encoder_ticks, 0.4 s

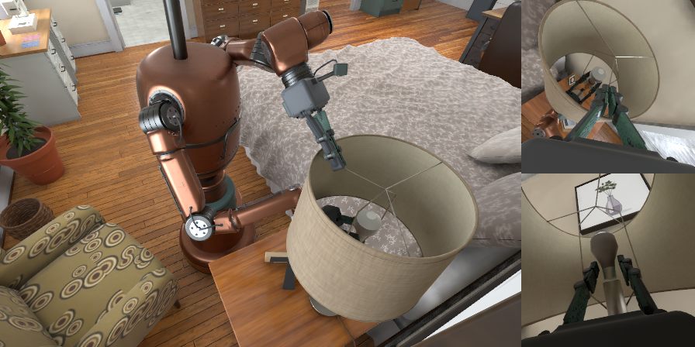R joints 27 29 -18 99 91 63 -95, 711 -415 482, 57 -51 65, -67 -74 0, 44. L joints 122 -9 -23 28 -138 80 51, 607 -384 674, 61 -38 -69, -24 -92 30, 3. Torso joints 430. Camera 581 -832 1079, -21 65 -73, 95 32 1
2354,2376,1843,3171,3083,2767,969,44,3431,1943,1786,2371,475,2963,2623,3,430

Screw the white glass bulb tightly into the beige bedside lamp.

2486,2254,1853,2959,2953,2981,838,27,3432,1942,1786,2370,475,2963,2625,0,430
